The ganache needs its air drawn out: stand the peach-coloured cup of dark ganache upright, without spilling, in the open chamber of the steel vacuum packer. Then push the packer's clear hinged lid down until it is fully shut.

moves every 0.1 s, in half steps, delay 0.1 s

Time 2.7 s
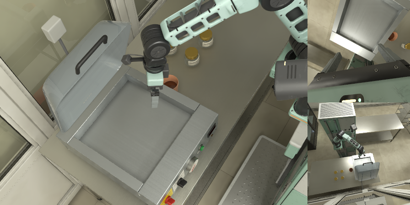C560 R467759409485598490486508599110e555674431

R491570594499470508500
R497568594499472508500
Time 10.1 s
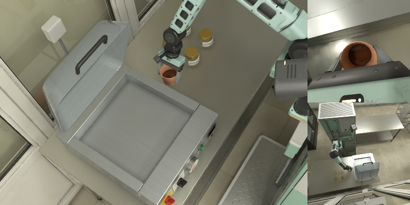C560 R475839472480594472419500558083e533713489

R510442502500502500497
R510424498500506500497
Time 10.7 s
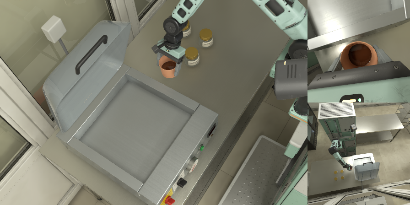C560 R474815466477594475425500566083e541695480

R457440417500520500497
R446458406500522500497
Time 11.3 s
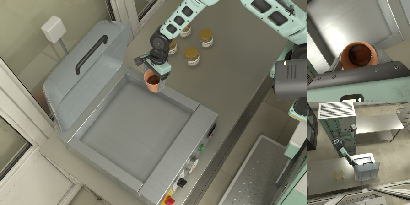C560 R458809441473594479440500580083e533693455

R441542404502522501500
R445554410501520503500
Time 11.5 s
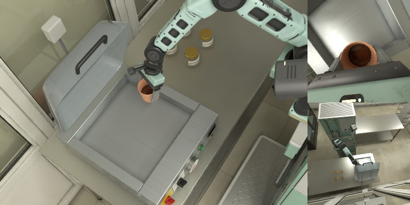C560 R452813431472594482447500585083e528697446

R452564423501518503500
R459574437500516500500
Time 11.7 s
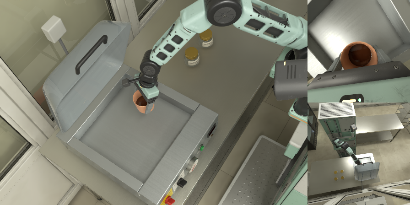C560 R445821422470594484453500588083e524703438

R471574455500512500500
R483566473499508502500
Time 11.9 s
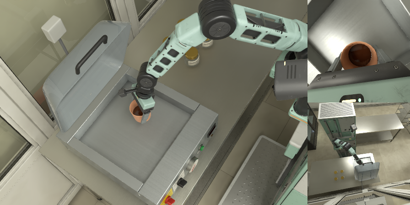C560 R443827418470594485456500590083e520710433

R494552489499504502500
R500540496
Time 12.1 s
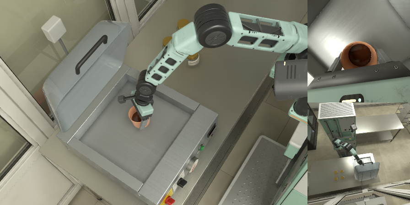C560 R442833417469594486458500591083e517715432

R503530499
R502522501
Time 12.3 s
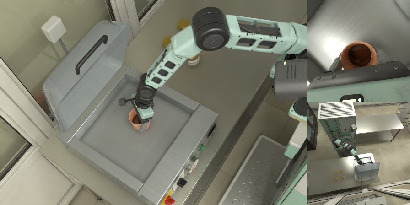C560 R442837417469594485458500591083e516717432

R502510501
hold
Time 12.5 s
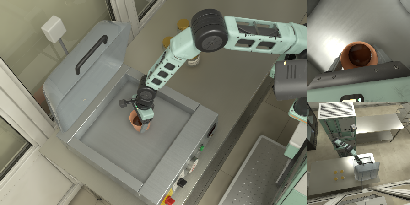C560 R442838417469594485458500591083e516718433

hold
R503502499500500500527
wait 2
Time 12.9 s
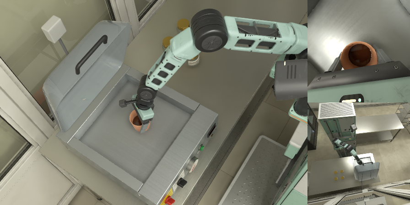C560 R442838417469594485458500591083e516718433

hold
R503500499
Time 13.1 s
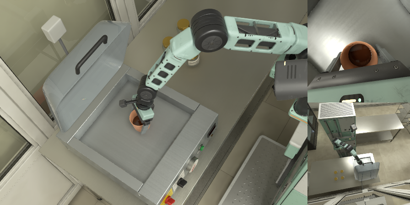C560 R442838417469594485458500591110e515718433

hold
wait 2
R506478500
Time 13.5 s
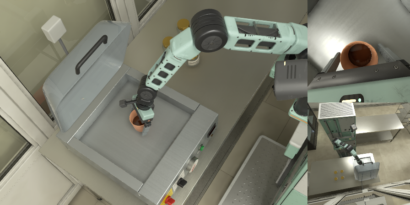C560 R442838417469594485458500591110e516718433

R509454504
R513422505
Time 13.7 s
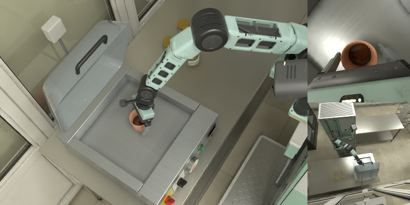C560 R443833417469594485458500591110e517715433

R517402507
R517386507500502506500
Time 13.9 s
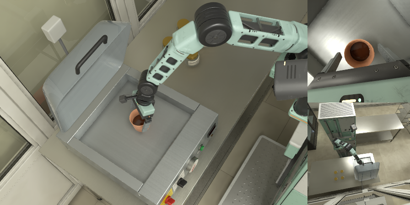C560 R444823418468594485458500591110e521708433

R516380509497506512460
R515376511495508517460e567412511
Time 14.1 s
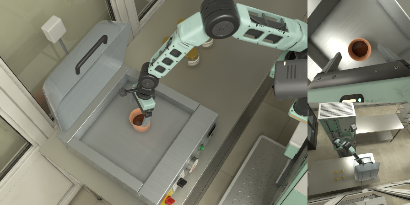C560 R445814419465592485459499591110e526700434

R512374512494508519460
R511376511495508522500
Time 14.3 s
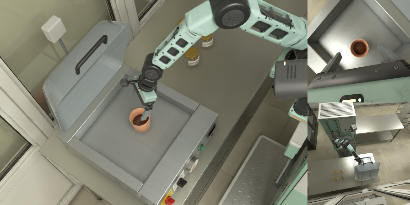C560 R447799420457589484463498593086e533691435

R509374510494508524460
R509372510494510526460
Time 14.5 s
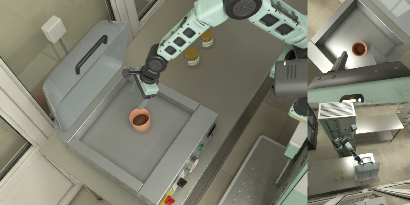C560 R448787421449585484466497594070e541684437

R506372511494510526460
R504372510494510526460
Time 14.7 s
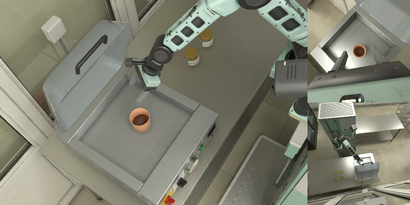C560 R448774423441579484469496595034e549678439

R502372510494510526460
R502372512491510527470
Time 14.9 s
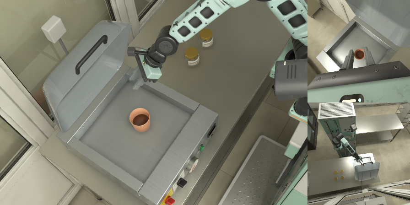C560 R448765424436575485472496596030e556673440

R499372513493510527500
R496374514493510527500
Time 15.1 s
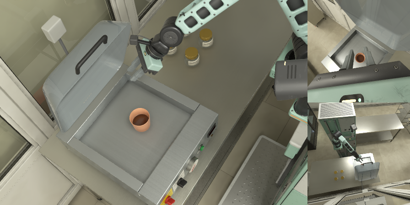C560 R448753425429569485476496597030e563670441

R494370510493510527500
R492372514494510526500
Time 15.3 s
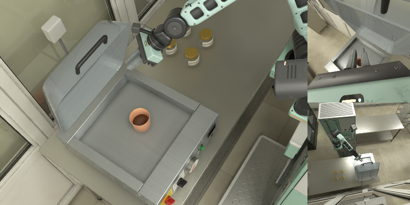C560 R447740427422561486480496598000e570667442

R486370512494510526500
R479372513494510526500
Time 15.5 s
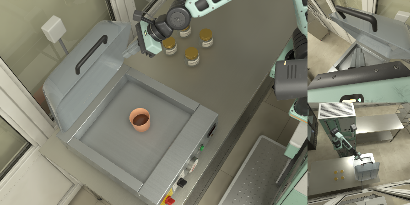C560 R446724428416552488484497599000e575665441

R470376515494510526500
R459392515493508521500
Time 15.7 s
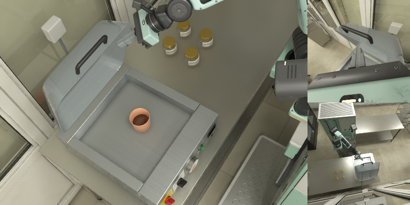C560 R442712430411545490487498599000e577665441

R446412514494506519500
R432446513496506516500
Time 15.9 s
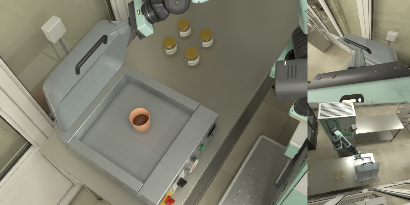C560 R438706431409541490489499599000e575665440

R424478510496506514500
R419514503497504512500
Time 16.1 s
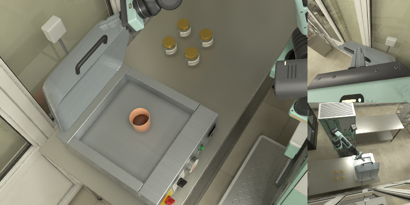C560 R429704432407536492491500600000e569667440

R420536504498502510500
R435542501
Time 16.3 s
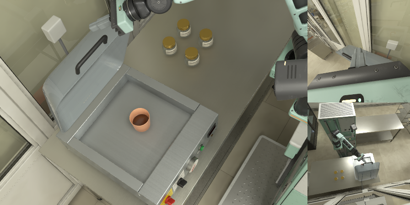C560 R423707433406534492492500600000e561671442

R455534499
R479518498
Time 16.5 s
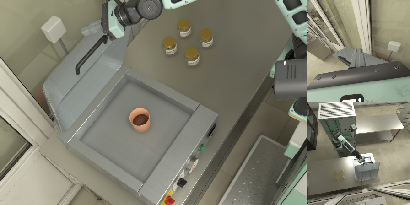C560 R417711433406533492492500600000e556673443

R494508500
hold
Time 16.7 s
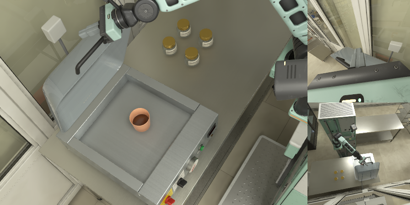C560 R416712433406533492492500600000e555674443

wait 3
R503498497
hold
hold
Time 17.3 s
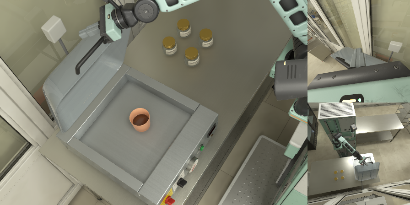C560 R416712433406533492492500600000e555674443

hold
R506512492
R511524485
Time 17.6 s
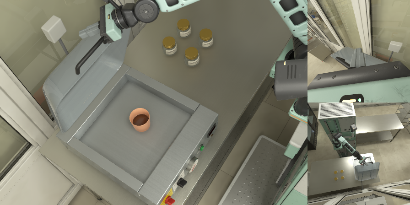C560 R417712433406533492492500600000e555674443

R518534477
R526534474502502501500
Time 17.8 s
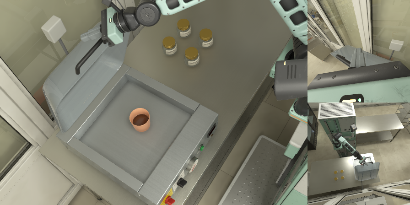C560 R419717430406533492492500600000e555674443

R540532467501502498500
R553528461
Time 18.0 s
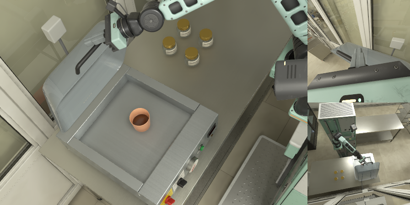C560 R422719428406533493493500600000e557673442

R570540451500502494500e540480478
R581550445501502492500e544480473
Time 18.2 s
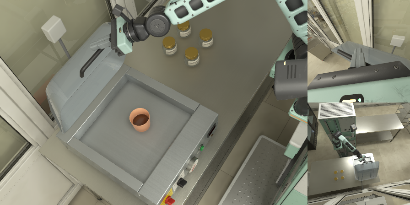C560 R429722423406534494494500600000e561671440

R588562439502502490500
R591570438501502492500
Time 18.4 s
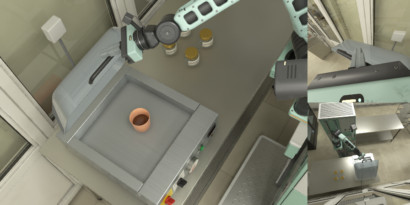C560 R435726419407535495494500600000e566669437

R590580440500502489500
R586584445500504489500
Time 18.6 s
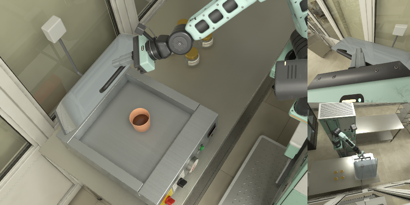C560 R446734411408538496495500600000e570667434

R583592448500504489500
R577596450502504490500
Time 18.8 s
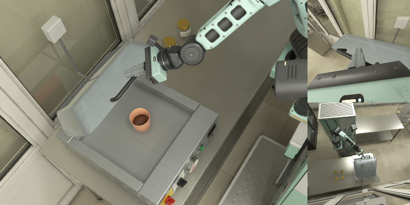C560 R454742406408540497497500600000e571667432

R574602453502504490500
R571604456502504490500
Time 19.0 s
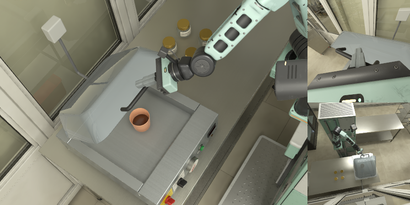C560 R460749402409542498498500600000e571667430

R568608457502504490500
R563610459499504491500
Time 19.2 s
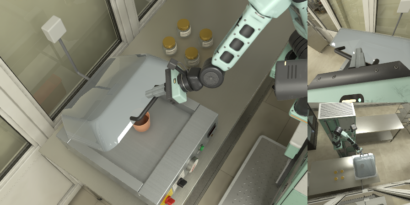C560 R468761397411545500499500600000e568669427

R559612462499504491500
R554614464499504491500
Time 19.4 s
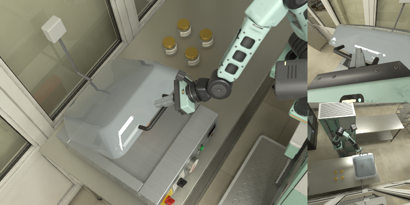C560 R473771394412547501501500600000e563671424

R551618467502504490500
R545618471501504492500
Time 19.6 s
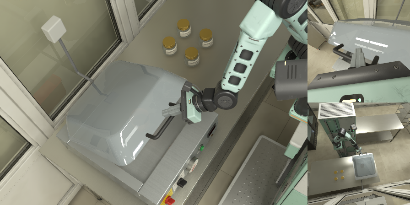C560 R478783391413550502502500600000e557676419

R539622475501502492500
R535622478499502491500
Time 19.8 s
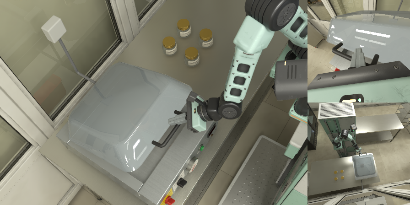C560 R481795388415552503503499600000e549682414

R528614484499502491500
R522600488499504493500
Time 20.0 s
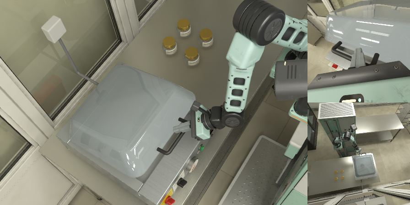C560 R483803387416554503504500600000e542690409

R516584492
R511570494500502496500
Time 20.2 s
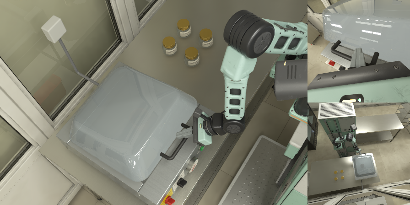C560 R485814386417555504505500600000e537697405

R509554495
R506542496500502496500
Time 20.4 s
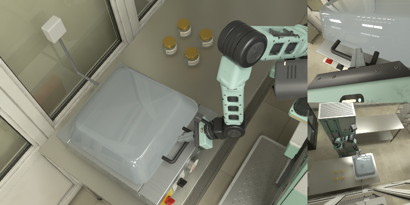C560 R485818386418557505505500600000e534702403

R505534498
R504530500
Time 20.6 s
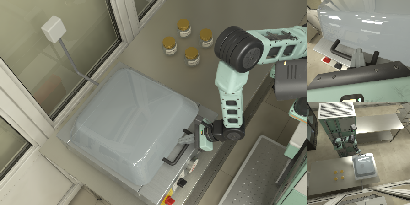C560 R486822386418557505506500600000e532705402

R503524499
R503518499
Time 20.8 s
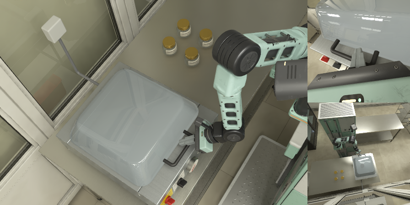C560 R486825386418557505506500600000e531707401

R503510499
R503506499501500498500
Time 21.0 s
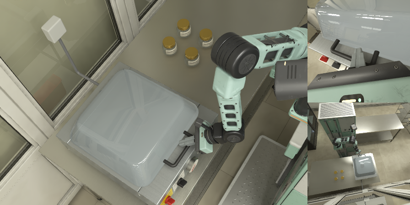C560 R486825386418557505506500600000e531708401

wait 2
R505490498
R509470495501500498540
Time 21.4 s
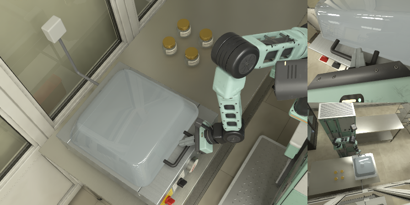C560 R486825386418557505506500600000e531708401

R515444491500500500540
R519426486500500500540
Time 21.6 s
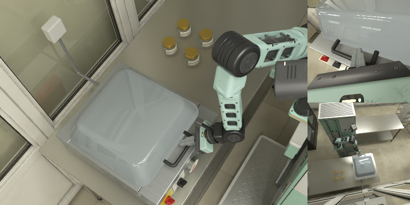C560 R487820385419558505506500600000e534703402

R527420481500500500540
R531418478500500500540
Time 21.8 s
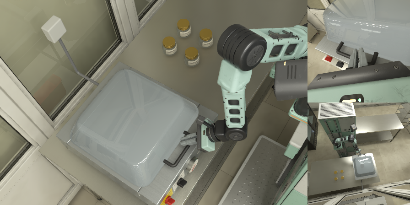C560 R489814384419558505506500600036e539696403

R533422477500500500540
R530430480500500500540
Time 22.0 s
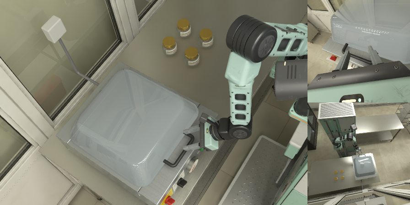C560 R493804381419558505506500600080e545689404

R525446482502500501530
R518460488
